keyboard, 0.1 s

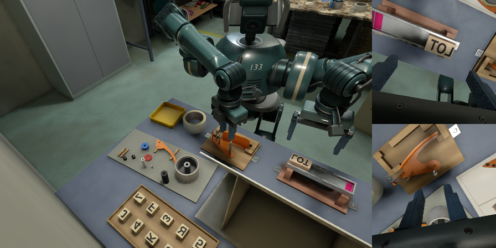R 92 531 493, 1 100 0, 51 0 -86, 32. L 319 504 413, 0 100 0, -87 0 49, 110. Base. Camera 1513, -5 70 71, 100 7 0

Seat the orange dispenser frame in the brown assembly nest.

R> d4 f4 w1 e1 x5
